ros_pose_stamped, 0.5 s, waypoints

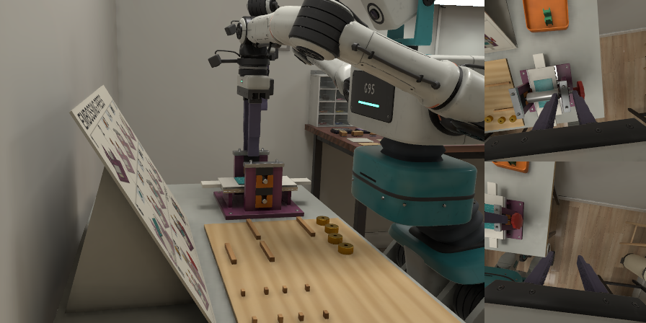R 313 -325 992, -1 0 -100, 1 -100 0, 60. L 381 -96 915, 0 0 -100, 1 -100 0, 38. Base. Camera 602 976 1122, -18 -96 -21, -98 18 2
right_pose: {position: {x: 0.3130, y: -0.3249, z: 0.9925}, orientation: {x: -1.000, y: -0.005, z: 0.003, w: 0.000}}
right_gripper: {position: 0.0604}
left_pose: {position: {x: 0.3810, y: -0.0959, z: 0.9151}, orientation: {x: 1.000, y: 0.006, z: 0.001, w: 0.000}}
left_gripper: {position: 0.0380}
base: {forward: 0.0000, left: 0.0000, turn_left: 0.000}

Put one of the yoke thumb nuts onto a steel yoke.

right_pose: {position: {x: 0.3129, y: -0.3249, z: 0.9926}, orientation: {x: -1.000, y: -0.004, z: 0.002, w: 0.001}}
left_pose: {position: {x: 0.3799, y: -0.0915, z: 0.9391}, orientation: {x: 1.000, y: 0.019, z: 0.001, w: 0.000}}
base: {forward: 0.0001, left: 0.0000, turn_left: 0.000}
